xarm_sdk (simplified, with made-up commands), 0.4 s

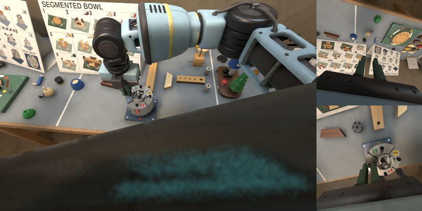R 424 16 127, -1 0 -100, -35 -94 0, 9. L 467 380 315, 58 -1 -82, 30 94 19, 21. Base. Head -15 60. Camera 109 -17 541, 48 -13 -87, -26 -97 0
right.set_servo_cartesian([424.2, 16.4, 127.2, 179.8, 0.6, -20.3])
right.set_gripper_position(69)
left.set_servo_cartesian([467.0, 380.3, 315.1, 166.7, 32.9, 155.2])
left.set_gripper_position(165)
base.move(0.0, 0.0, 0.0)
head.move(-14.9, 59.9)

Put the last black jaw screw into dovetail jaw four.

right.set_servo_cartesian([423.5, 16.8, 122.9, 179.8, 0.6, -20.3])
right.set_gripper_position(0)
left.set_servo_cartesian([467.0, 380.3, 315.0, 166.7, 32.9, 155.2])
base.move(-0.1, 0.0, 0.0)
